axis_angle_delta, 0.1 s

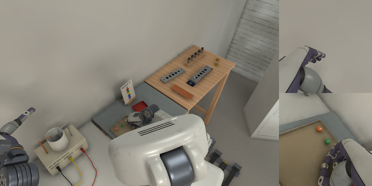R 444 -457 6, 1 0 -100, 99 16 1, 4, tips 18 33 106, 18 59 108, 6 45 62, -10 42 56, -22 42 51. L 556 24 621, 51 -86 -3, -85 -50 -16, 96, tips 15 12 123, 21 -106 124, 4 -106 125, -13 -107 122, -28 -104 102. Base. Camera 22 145 1098, 37 -58 -73, -85 -53 0

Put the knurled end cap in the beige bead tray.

right position: 0.0 0.0 0.1; gripper: 0.8; thumb: 0.0 -0.4 0.1; index: 0.0 0.3 0.0; middle: 0.0 0.0 0.0; ring: 0.0 0.0 0.0; little: 0.1 0.0 0.0
left position: 0.0 0.0 0.0
